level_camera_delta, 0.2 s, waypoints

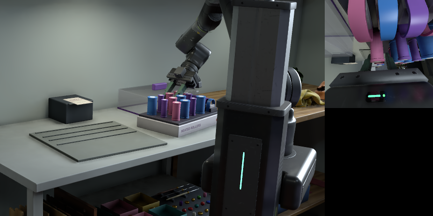R 53 419 1917, -47 65 -60, 79 0 -61, 37. Base. Camera 514, 1 23 97, 100 -6 0

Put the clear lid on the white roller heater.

R500493500500500500505 B500500500
